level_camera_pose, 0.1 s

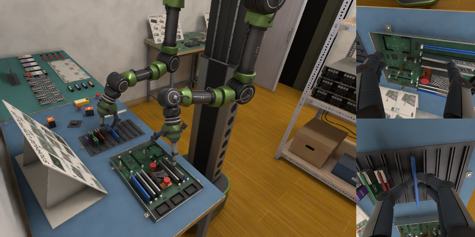R -281 660 849, 4 100 4, 77 -6 64, 4, tips 0 -11 146, 12 10 147, -12 10 147. L -16 632 677, -24 97 7, 60 20 -77, 126, tips 0 76 145, 12 -74 147, -12 -74 146. Base. Camera 702, 4 57 82, 100 -7 0
R430665462504600504577494564004t500500500i500500500m500500500 L496658419476597507560520423126t500500500i500500500m500500500 B500500500

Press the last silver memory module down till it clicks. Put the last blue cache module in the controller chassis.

R430665462505600504576494564000t500504499i500498500m500497500 L496662420473596511559525423126t500499500
